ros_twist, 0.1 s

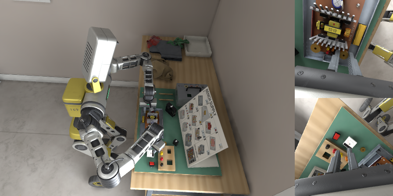R 382 -254 965, 0 0 -100, -76 66 0, 19. L 348 78 872, 0 0 -100, -100 -3 0, 22. Base. Camera 310 -742 1988, 2 64 -76, 100 3 5

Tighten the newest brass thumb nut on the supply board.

right_twist: {linear: {x: 0.000, y: 0.000, z: 0.000}, angular: {x: 0.00, y: 0.00, z: 0.00}}
right_gripper: {position: 0.019}
left_twist: {linear: {x: -0.003, y: -0.002, z: 0.000}, angular: {x: 0.04, y: 0.00, z: -1.88}}
left_gripper: {position: 0.017}
cmd_vel: {linear: {x: 0.000, y: 0.000}, angular: {z: 0.00}}
